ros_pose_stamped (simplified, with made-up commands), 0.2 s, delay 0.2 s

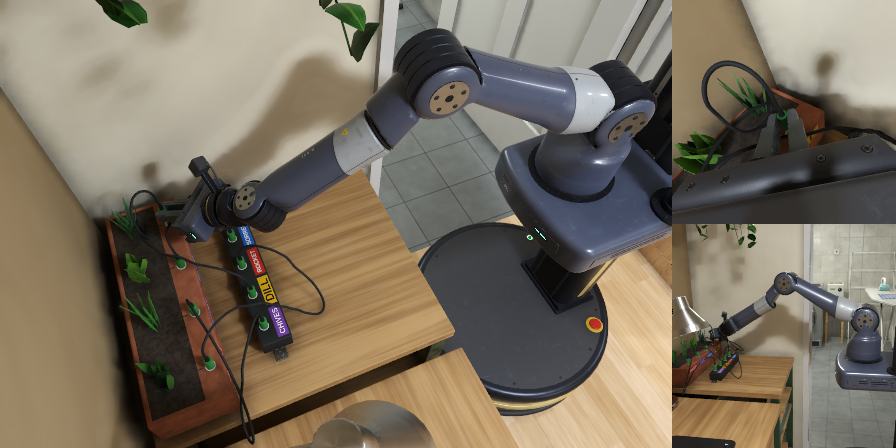R 814 -200 121, 67 -59 -45, -66 -75 -1, 12. Base. Camera 740 435 906, -21 -52 -83, -92 39 0
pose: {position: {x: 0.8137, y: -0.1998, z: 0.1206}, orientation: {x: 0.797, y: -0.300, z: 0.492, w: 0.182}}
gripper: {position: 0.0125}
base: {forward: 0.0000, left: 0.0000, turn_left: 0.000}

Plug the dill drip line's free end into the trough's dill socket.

pose: {position: {x: 0.8133, y: -0.1996, z: 0.1176}, orientation: {x: 0.792, y: -0.296, z: 0.500, w: 0.184}}
gripper: {position: 0.0000}
base: {forward: -0.0001, left: 0.0002, turn_left: 0.000}
